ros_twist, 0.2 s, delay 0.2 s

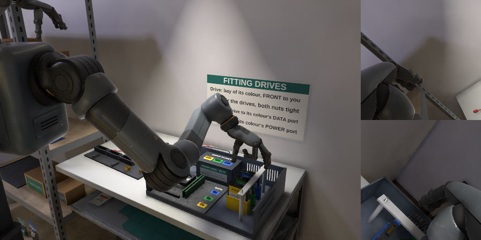R 431 -588 160, -1 -5 -100, -14 -99 5, 94, tips 17 -8 123, 29 101 125, 6 105 125, -13 40 67. L 486 186 591, 26 0 -97, -95 20 -25, 96, tips 17 13 122, 29 -106 123, 6 -107 125, -18 -107 121. Base. Camera -485 -655 636, 89 30 -34, 31 -95 -3

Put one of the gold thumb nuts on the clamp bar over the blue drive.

right_twist: {linear: {x: 0.035, y: 0.203, z: -0.004}, angular: {x: 0.03, y: 0.01, z: 0.71}}
right_gripper: {position: 0.057}
right_thumb: {thumb_x: -0.002, thumb_y: 0.023, thumb_z: 0.000}
right_index: {index_x: -0.003, index_y: -0.036, index_z: -0.001}
right_middle: {middle_x: 0.000, middle_y: -0.043, middle_z: 0.000}
right_ring: {ring_x: 0.000, ring_y: 0.000, ring_z: 0.000}
left_twist: {linear: {x: 0.000, y: 0.000, z: 0.000}, angular: {x: 0.00, y: 0.00, z: 0.00}}
left_gripper: {position: 0.096}
left_thumb: {thumb_x: 0.000, thumb_y: 0.000, thumb_z: 0.000}
left_index: {index_x: 0.000, index_y: 0.000, index_z: 0.000}
left_middle: {middle_x: 0.000, middle_y: 0.000, middle_z: 0.000}
left_ring: {ring_x: 0.000, ring_y: 0.000, ring_z: 0.000}
cmd_vel: {linear: {x: 0.000, y: 0.000}, angular: {z: 0.00}}
